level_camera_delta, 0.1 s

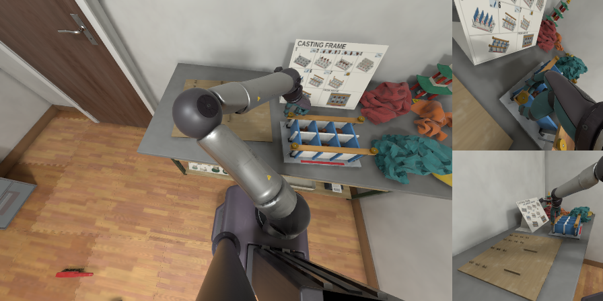R 304 546 464, 0 100 0, 96 0 27, 36, tips 15 21 124, 24 72 125, 6 73 125, -10 41 65, -22 39 57. Base. Camera 670, 0 90 44, 100 0 0

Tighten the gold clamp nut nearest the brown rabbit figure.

R497460492501494500507t500494500i500507500m500506500r500499501l500500501 B500500500
